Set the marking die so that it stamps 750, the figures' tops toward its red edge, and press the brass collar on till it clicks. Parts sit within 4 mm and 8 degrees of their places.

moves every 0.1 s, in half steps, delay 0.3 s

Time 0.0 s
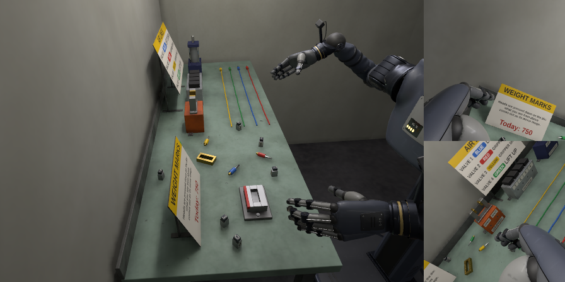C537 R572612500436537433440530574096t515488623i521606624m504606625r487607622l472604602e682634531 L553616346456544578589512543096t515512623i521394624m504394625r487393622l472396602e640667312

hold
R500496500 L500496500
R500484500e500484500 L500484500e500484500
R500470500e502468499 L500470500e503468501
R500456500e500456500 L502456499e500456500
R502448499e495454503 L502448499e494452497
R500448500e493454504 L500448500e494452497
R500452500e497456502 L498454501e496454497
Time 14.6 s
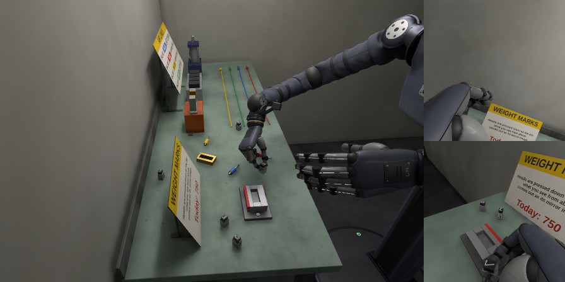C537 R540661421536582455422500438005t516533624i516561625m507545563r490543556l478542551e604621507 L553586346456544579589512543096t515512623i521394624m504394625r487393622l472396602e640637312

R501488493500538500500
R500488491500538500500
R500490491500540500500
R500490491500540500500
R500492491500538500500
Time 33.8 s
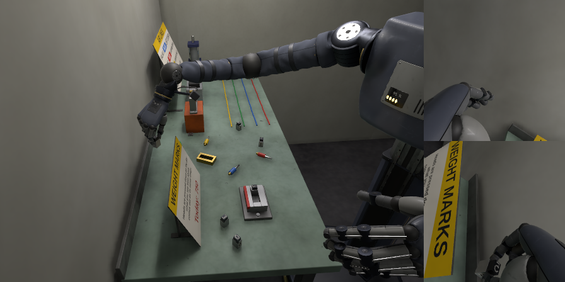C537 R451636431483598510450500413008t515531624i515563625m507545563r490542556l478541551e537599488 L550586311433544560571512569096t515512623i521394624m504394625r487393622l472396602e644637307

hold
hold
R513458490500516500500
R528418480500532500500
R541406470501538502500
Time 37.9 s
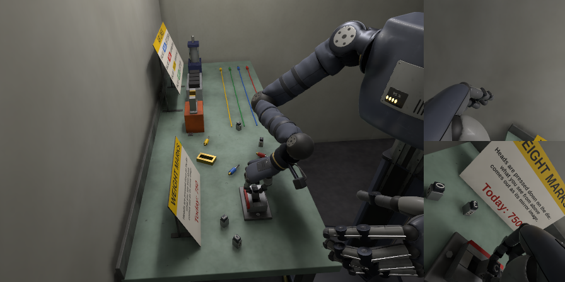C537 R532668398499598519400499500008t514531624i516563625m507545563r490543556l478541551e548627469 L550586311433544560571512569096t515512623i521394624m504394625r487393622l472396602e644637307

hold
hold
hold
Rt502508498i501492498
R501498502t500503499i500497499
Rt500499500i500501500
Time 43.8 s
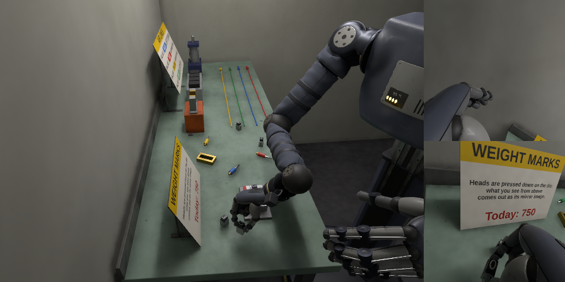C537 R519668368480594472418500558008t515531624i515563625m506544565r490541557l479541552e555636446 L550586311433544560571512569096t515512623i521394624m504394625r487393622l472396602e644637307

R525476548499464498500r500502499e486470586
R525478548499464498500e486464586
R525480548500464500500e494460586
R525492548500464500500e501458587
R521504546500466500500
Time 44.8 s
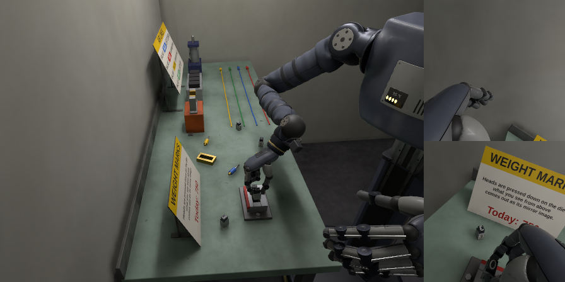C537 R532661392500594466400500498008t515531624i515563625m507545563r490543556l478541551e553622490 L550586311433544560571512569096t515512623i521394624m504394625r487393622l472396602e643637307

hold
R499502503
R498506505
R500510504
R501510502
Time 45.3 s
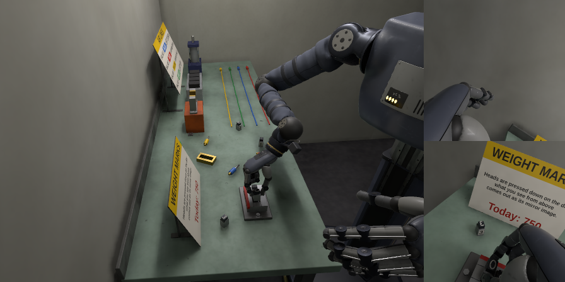C537 R532664393501594466400500496008t515531624i515563625m507545563r490543556l478541551e554621492 L550586311433544560571512569096t515512623i521394624m504394625r487393622l472396602e643637307

R502512499
R502514499
R501514502
R499512503
R498510501
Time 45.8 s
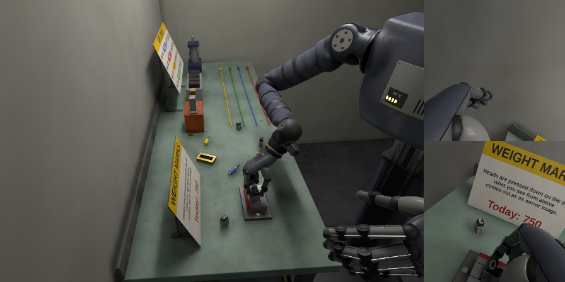C537 R532667394501594466400500496008t515531624i515563625m507545563r490543556l478541551e555622493 L550586311433544560571512569096t515512623i521394624m504394625r487393622l472396602e643637307

R500506500
hold
R500502500
hold
hold
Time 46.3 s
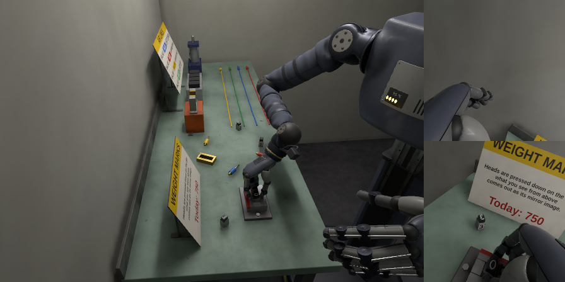C537 R532670394501594466400500496008t515531624i515563625m507545563r490543556l478541551e556623493 L550586311433544560571512569096t515512623i521394624m504394625r487393622l472396602e643637307

R500500500t500508498i501493498
R500498500t500503499i500498499
Rt500499500i500501500
R500496500t500498500i500502500
R500486500t500497500i500503500
R497472504500498500500t500496500i500504500
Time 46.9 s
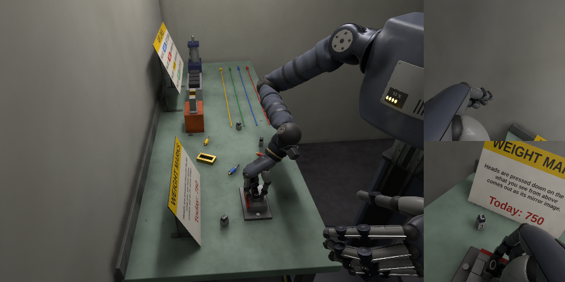C537 R532670394501594466400500496009t515530624i515563625m507545563r490543556l478541551e556623493 L550586311433544560571512569096t515512623i521394624m504394625r487393622l472396602e643637307

R483458523500488500500t500489500i500511500m500499505r500498503l500499502
R470448544500478500500m500499506r500499503l500498505e482418561
R458450560500470500500m500500507r500498506l500499504e487390579
R452458570499466498500m500500506r500499504
R450468574499464498500m500500505l501500502
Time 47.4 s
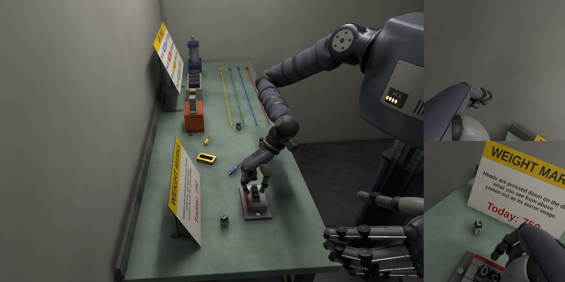C537 R530663397503594466400500490021t515522624i515572625m507544565r490542557l478541552e554619496 L550586311433544560571512569096t515512623i521394624m504394625r487393622l472396602e643637307

R448474575500464500500i500501500r500500502
R446484576500464500500m500500502r500500502
R446490579499466498500r500500502l500500502
R449496572499468498500r500500502
R453498563500472500500r500500502l500500502
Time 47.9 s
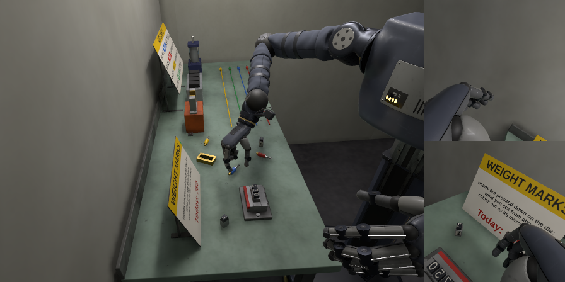C537 R518654416514594469408500460028t515517624i515576625m506544573r490541563l479540557e555590515 L550586311433544560571512569096t515512623i521394624m504394625r487393622l472396602e643637307

R459502558500472500500
R460506559500472500500r500499501
R460510559498472501500
R457520563500468500500
R455530567500464500500
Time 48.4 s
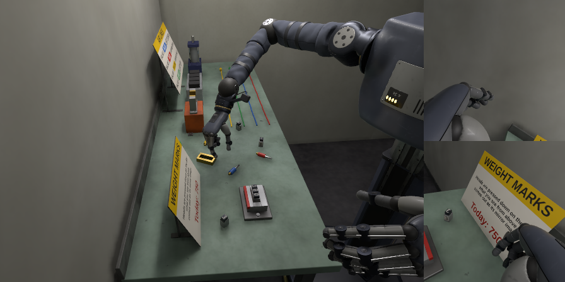C537 R505653434522594474423501437028t515517624i515577625m506544574r490541566l478540559e559578520 L550586311433544560571512569096t515512623i521394624m504394625r487393622l472396602e643637307

R454540565498464501500
R455550562498464501500
R461550554500468500500
R468542545501474502500
R482526529503484501500
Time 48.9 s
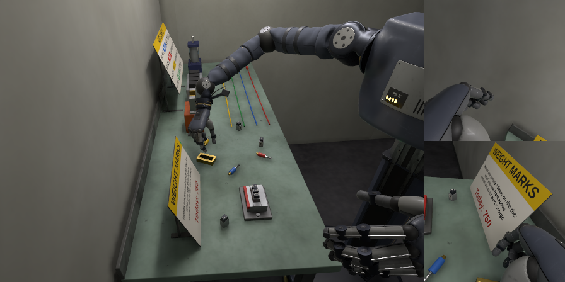C537 R494661452529594481445500417028t515517624i515577625m506544574r490540566l478540559e556584517 L550586311433544560571512569096t515512623i521394624m504394625r487393622l472396602e643637307

hold
R501502502
R500500500500500500500
R500500500
hold
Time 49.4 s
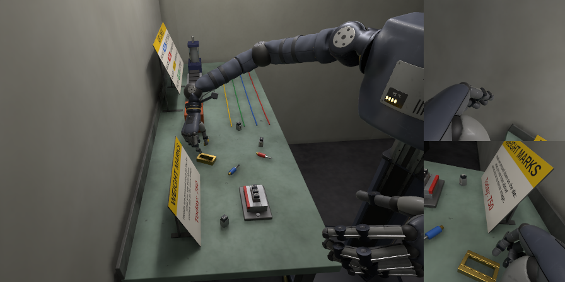C537 R488669460531594486459500409028t515517624i515577625m506544574r490540566l478540559e551595509 L550586311433544560571512569096t515512623i521394624m504394625r487393622l472396602e643637307

hold
Rt500498501i500503501m500500503
Rt500490502i502512502m499502517
Rt500480501i504518501m498521540
Rt501478500i506523499m499544545
Rt500481497i506515498m501554532
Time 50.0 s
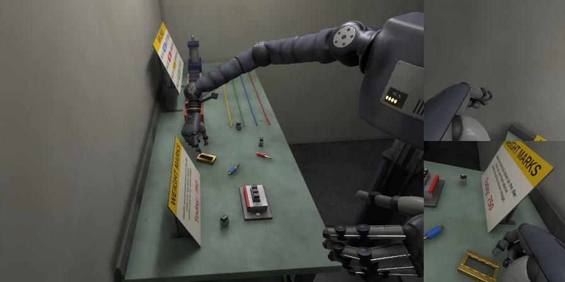C537 R488669460532594486459500409029t515517624i515578625m507544575r490540566l478540559e551595509 L550586311433544560571512569096t515512623i521394624m504394625r487393622l472396602e643637307

Ri505509498m502537513
Ri503504499m501522501
Rm500511499
hold
hold
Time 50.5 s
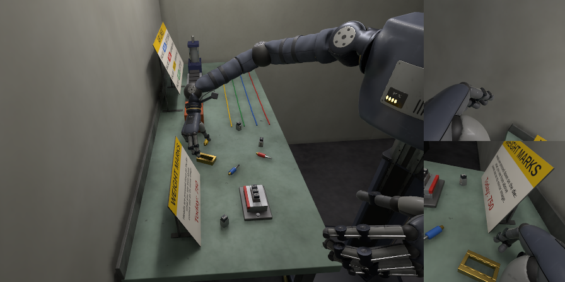C537 R488669460532594486459500409094t515490624i523603625m506595626r490540566l478540559e551595509 L550586311433544560571512569096t515512623i521394624m504394625r487393622l472396602e643637307

hold
hold
R506516490t500511501i500495501m500494500
R509530479t500517501i500488501m500488500
R511536478t500516501i500486501m500488500
R506534485t500514500i500489500m500488500
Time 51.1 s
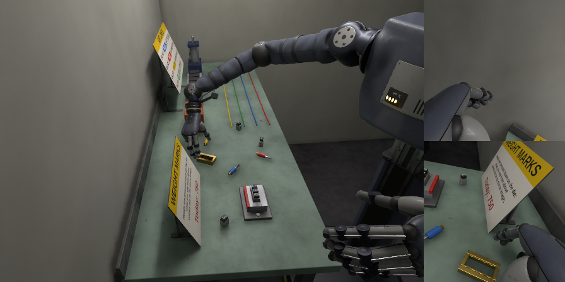C537 R488669460532594486459500409096t515488623i524606624m506606625r490540566l478540559e551595509 L550586311433544560571512569096t515512623i521394624m504394625r487393622l472396602e643637307

R507534492t500507500i500489500m500488500
R507530496i499500500m500499500e498508492
R502516499t501508500i500498500m500498500r500500499l501500499
R499504498t500501500i500496500m500496500r500501500l501499500
Rt500503500i500497500m500497500
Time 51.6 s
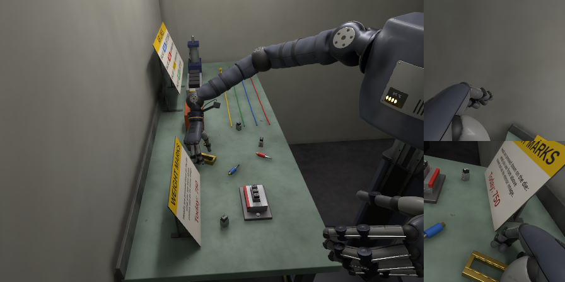C537 R490677456532594486459500409064t515509624i524588626m506589625r490540566l478540559e550600506 L550586311433544560571512569096t515512623i521394624m504394625r487393622l472396602e643637307

Rt500506500i500496500m500494500r500501498l500500498
Rt501512499i500495499m500493499r500500497
Rt501518497i499491499m500489498r500500497l501500497
Rt501519496i499489499m500488498r500500497l501500498
Rt501517496i499490499m500489499r500500497l501501498
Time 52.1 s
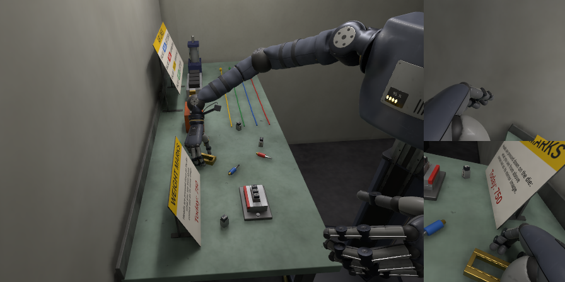C537 R490679455531594486459500409055t515514624i524584626m506585625r490541565l479539559e550600506 L550586311433544560571512569096t515512623i521394624m504394625r487393622l472396602e644637307

Rt501515497i500490499m500490499r500500497l500500498
Ri500490499m500490499r500500497l500500498
Rt501517496i500490499m499490499l500500498
Rt501518495m499489498r500501497l500501498
R501498502i499490498l500501498
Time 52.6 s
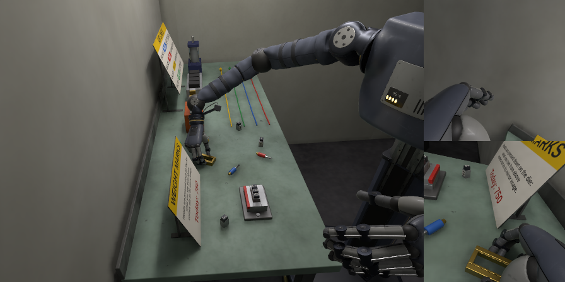C537 R491679456531594486459500409035t516526623i523576625m506576624r490540561l479540555e550600506 L550586311433544560571512569096t515512623i521394624m504394625r487393622l472396602e644637307

R503486501
R504468495500504500500r499501499l500501499
R513446479500514500500
R528432464500526500500
R540428452500532500500t502519495r500501499
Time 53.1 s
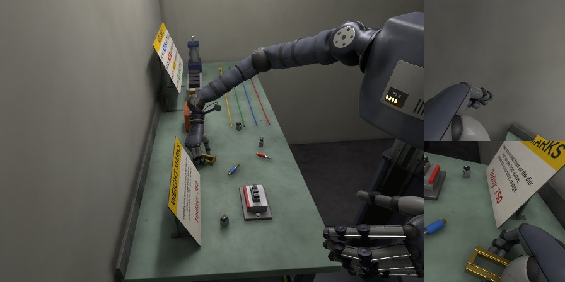C537 R491679456532594486459500409035t515525624i523575625m506575625r491541557l479541552e550599506 L550586311433544560571512569096t515512623i521394624m504394625r487393622l472396602e644637307

R542432449500536500500
R543440446500538500500
R542450444500536500500
R543464446499532498500
R541474447497530499500
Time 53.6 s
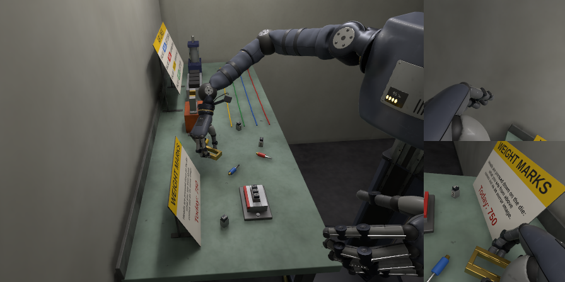C537 R498663446527594480439501421035t516525624i523575625m506575625r490542556l478541551e556585517 L550586311433544560571512569096t515512623i521394624m504394625r487393622l472396602e644637307

R539480448497528499500
R539488448499528498500
R541494447500528500500
R544500440500530500500
R549502433500534500500
